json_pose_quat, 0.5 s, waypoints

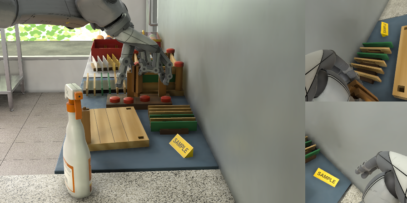R 481 -421 1043, 0 0 -100, 100 0 0, 104, tips 9 -10 133, 26 112 135, 7 113 135, -11 43 72. L 577 23 949, 0 -2 -100, -63 78 -2, 21, tips 16 -33 133, 25 -70 135, 6 -70 135, -11 -47 60. Base. Camera 229 -1400 1336, 26 91 -33, 96 -27 1
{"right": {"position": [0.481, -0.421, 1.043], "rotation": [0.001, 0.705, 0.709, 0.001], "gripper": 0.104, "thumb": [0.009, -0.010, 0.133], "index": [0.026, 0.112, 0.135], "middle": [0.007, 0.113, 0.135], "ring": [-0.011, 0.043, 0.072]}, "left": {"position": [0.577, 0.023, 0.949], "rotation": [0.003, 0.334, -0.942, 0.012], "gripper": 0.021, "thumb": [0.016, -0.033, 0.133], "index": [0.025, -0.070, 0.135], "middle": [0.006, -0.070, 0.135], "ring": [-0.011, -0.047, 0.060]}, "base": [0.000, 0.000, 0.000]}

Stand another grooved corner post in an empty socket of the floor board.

{"right": {"position": [0.481, -0.422, 1.043]}, "left": {"position": [0.541, -0.024, 0.952], "rotation": [-0.007, 0.606, -0.795, 0.013], "gripper": 0.006, "thumb": [0.019, -0.072, 0.115], "index": [0.022, -0.049, 0.127], "middle": [0.006, -0.050, 0.125]}}
